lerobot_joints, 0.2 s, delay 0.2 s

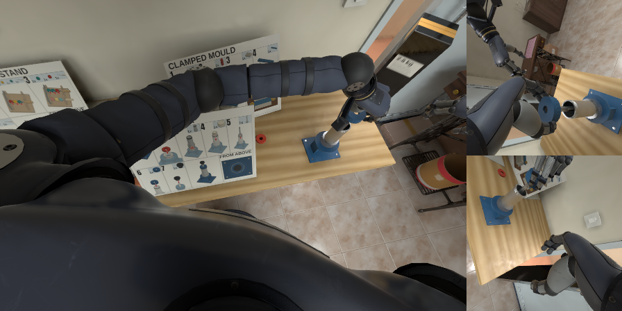R joints 48 68 -53 74 109 -54 -82, 579 -462 263, 30 -13 -95, 42 91 1, 65, tips 15 7 124, 23 87 125, 6 87 125, -10 40 66, -21 40 60. L joints 61 -6 -74 72 49 -55 -27, 535 -224 264, 41 -1 -91, 3 100 0, 49, tips 15 -14 124, 24 -78 126, 6 -78 125, -10 -42 56, -22 -42 51. Torso joints 893. Base. Head 18 68. Camera 104 17 759, 36 12 -93, 31 -95 0
{"right_j1.pos": 48.3, "right_j2.pos": 68.0, "right_j3.pos": -52.9, "right_j4.pos": 73.6, "right_j5.pos": 108.6, "right_j6.pos": -54.4, "right_j7.pos": -82.0, "right_grip.pos": 68, "right_thumb_x.pos": 14.6, "right_thumb_y.pos": 6.7, "right_thumb_z.pos": 124.0, "right_index_x.pos": 23.3, "right_index_y.pos": 86.9, "right_index_z.pos": 125.5, "right_middle_x.pos": 5.9, "right_middle_y.pos": 86.8, "right_middle_z.pos": 125.3, "right_ring_x.pos": -9.6, "right_ring_y.pos": 40.2, "right_ring_z.pos": 65.7, "right_little_x.pos": -21.0, "right_little_y.pos": 39.5, "right_little_z.pos": 59.5, "left_j1.pos": 60.6, "left_j2.pos": -6.2, "left_j3.pos": -73.5, "left_j4.pos": 71.7, "left_j5.pos": 49.0, "left_j6.pos": -54.6, "left_j7.pos": -26.8, "left_grip.pos": 51, "left_thumb_x.pos": 15.0, "left_thumb_y.pos": -14.2, "left_thumb_z.pos": 124.4, "left_index_x.pos": 24.1, "left_index_y.pos": -77.6, "left_index_z.pos": 125.7, "left_middle_x.pos": 6.1, "left_middle_y.pos": -78.2, "left_middle_z.pos": 125.3, "left_ring_x.pos": -9.8, "left_ring_y.pos": -42.1, "left_ring_z.pos": 56.5, "left_little_x.pos": -21.9, "left_little_y.pos": -41.6, "left_little_z.pos": 51.1, "t1.pos": 893.4, "forward.pos": 0.0, "left.pos": 0.0, "turn_left.pos": 0.0, "pan.pos": 18.0, "tilt.pos": 68.0}

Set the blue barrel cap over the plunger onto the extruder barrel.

{"right_j1.pos": 48.3, "right_j2.pos": 68.0, "right_j3.pos": -52.8, "right_j4.pos": 73.6, "right_j5.pos": 108.6, "right_j6.pos": -54.4, "right_j7.pos": -81.9, "right_grip.pos": 68, "right_thumb_x.pos": 14.7, "right_thumb_y.pos": 6.8, "right_thumb_z.pos": 124.1, "right_index_x.pos": 23.3, "right_index_y.pos": 86.9, "right_index_z.pos": 125.5, "right_middle_x.pos": 5.9, "right_middle_y.pos": 86.8, "right_middle_z.pos": 125.3, "right_ring_x.pos": -9.6, "right_ring_y.pos": 40.1, "right_ring_z.pos": 65.5, "right_little_x.pos": -21.2, "right_little_y.pos": 39.5, "right_little_z.pos": 59.3, "left_j1.pos": 62.4, "left_j2.pos": -5.6, "left_j3.pos": -77.8, "left_j4.pos": 70.9, "left_j5.pos": 51.1, "left_j6.pos": -51.2, "left_j7.pos": -24.9, "left_grip.pos": 36, "left_thumb_x.pos": 15.9, "left_thumb_y.pos": -35.3, "left_thumb_z.pos": 121.2, "left_index_x.pos": 22.8, "left_index_y.pos": -66.4, "left_index_z.pos": 124.2, "left_middle_x.pos": 6.1, "left_middle_y.pos": -68.0, "left_middle_z.pos": 123.1, "left_ring_x.pos": -9.9, "left_ring_y.pos": -41.9, "left_ring_z.pos": 56.4, "left_little_x.pos": -21.2, "left_little_y.pos": -40.8, "left_little_z.pos": 51.8, "t1.pos": 893.2, "forward.pos": 0.0, "left.pos": 0.0, "turn_left.pos": 0.0, "pan.pos": 18.0, "tilt.pos": 68.0}
